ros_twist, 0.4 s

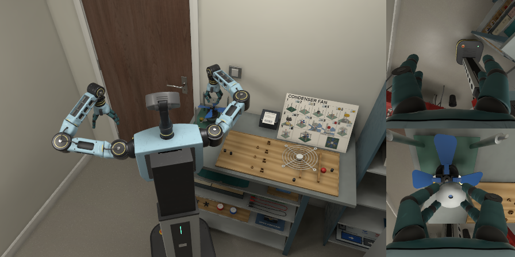R 543 -345 202, -3 0 -100, -48 -88 2, 37, tips 19 -26 131, 19 27 131, -19 27 131, -19 -27 131. L 340 323 313, 0 0 -100, 0 -100 0, 112, tips 19 66 131, 19 -66 131, -19 -66 131, -19 66 131. Base. Camera -1017 34 1457, 72 -11 -69, -18 -98 -4

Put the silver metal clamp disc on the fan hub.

right_twist: {linear: {x: 0.006, y: 0.006, z: -0.044}, angular: {x: -0.01, y: 0.00, z: -0.05}}
right_gripper: {position: 0.022}
right_thumb: {thumb_x: 0.000, thumb_y: 0.000, thumb_z: 0.000}
right_index: {index_x: 0.000, index_y: 0.000, index_z: 0.000}
right_middle: {middle_x: 0.000, middle_y: 0.000, middle_z: 0.000}
right_ring: {ring_x: 0.000, ring_y: 0.000, ring_z: 0.000}
left_twist: {linear: {x: -0.001, y: -0.001, z: 0.000}, angular: {x: 0.00, y: 0.00, z: 0.00}}
left_gripper: {position: 0.112}
left_thumb: {thumb_x: 0.000, thumb_y: 0.000, thumb_z: 0.000}
left_index: {index_x: 0.000, index_y: 0.000, index_z: 0.000}
left_middle: {middle_x: 0.000, middle_y: 0.000, middle_z: 0.000}
left_ring: {ring_x: 0.000, ring_y: 0.000, ring_z: 0.000}
cmd_vel: {linear: {x: 0.000, y: 0.000}, angular: {z: 0.000}}
